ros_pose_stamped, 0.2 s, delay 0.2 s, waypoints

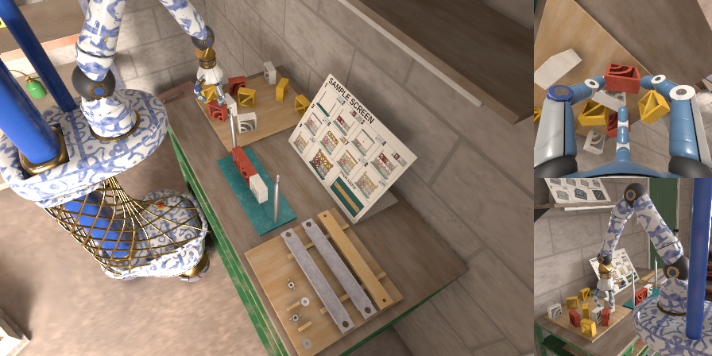R 420 43 126, 3 2 -100, -20 98 1, 57, tips 0 -36 147, 32 18 147, -31 18 147. Base. Camera 117 -928 992, 28 51 -81, 88 -48 0
pose: {position: {x: 0.4196, y: 0.0434, z: 0.1263}, orientation: {x: -0.099, y: 0.995, z: 0.008, w: 0.017}}
gripper: {position: 0.0570}
thumb: {thumb_x: 0.0000, thumb_y: -0.0365, thumb_z: 0.1466}
index: {index_x: 0.0319, index_y: 0.0179, index_z: 0.1468}
middle: {middle_x: -0.0314, middle_y: 0.0184, middle_z: 0.1468}
base: {forward: 0.0000, left: 0.0000, turn_left: 0.000}

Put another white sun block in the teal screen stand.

pose: {position: {x: 0.4207, y: 0.0445, z: 0.1128}, orientation: {x: -0.098, y: 0.995, z: 0.010, w: 0.020}}
gripper: {position: 0.0564}
thumb: {thumb_x: 0.0000, thumb_y: -0.0362, thumb_z: 0.1467}
index: {index_x: 0.0308, index_y: 0.0180, index_z: 0.1456}
middle: {middle_x: -0.0316, middle_y: 0.0187, middle_z: 0.1469}
base: {forward: 0.0001, left: 0.0002, turn_left: 0.000}
